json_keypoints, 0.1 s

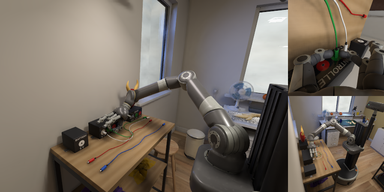R 695 17 889, 13 69 -71, 3 72 70, 17, tips 0 -20 158, 30 105 171, 0 20 160, -30 107 170. Base. Camera 128 614 1342, 47 -85 -25, -87 -50 5
{"arm": {"points": [678.7, -65.3, 974.8, 694.2, 4.0, 876.3, 695.4, 30.3, 901.8], "thumb": [0.0, -20.3, 157.7], "index": [30.3, 105.1, 171.0], "middle": [0.0, 19.7, 159.9], "ring": [-30.3, 106.7, 170.4]}, "base": [0.0, 0.0, 0.000]}

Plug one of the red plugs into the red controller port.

{"arm": {"points": [675.1, -67.6, 979.0, 691.0, 0.4, 879.5, 691.7, 28.4, 906.3], "thumb": [0.0, -22.0, 158.0], "index": [30.3, 121.1, 160.1], "middle": [0.0, 19.6, 160.5], "ring": [-30.3, 121.7, 159.4]}, "base": [0.3, 0.0, 0.000]}
